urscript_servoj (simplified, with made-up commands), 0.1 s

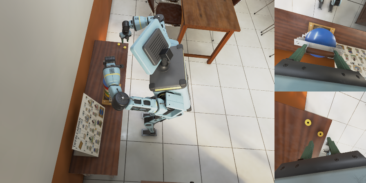R joints 126 88 -118 95 89 -74 -113, 392 -577 104, 0 0 -100, -87 -50 0, 46. L joints 130 11 -93 89 106 -91 77, 470 -8 305, 0 -1 -100, 0 100 -1, 88. Torso joints 432. Base. Camera 354 791 1586, -7 -47 -88, -99 -4 10
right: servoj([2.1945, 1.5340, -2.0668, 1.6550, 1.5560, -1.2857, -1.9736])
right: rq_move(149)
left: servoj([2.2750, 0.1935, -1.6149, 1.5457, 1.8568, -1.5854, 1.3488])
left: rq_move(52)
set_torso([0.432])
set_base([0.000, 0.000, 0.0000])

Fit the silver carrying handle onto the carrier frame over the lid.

left: servoj([2.2658, 0.1941, -1.6194, 1.5505, 1.8482, -1.5785, 1.3511])
left: rq_move(70)
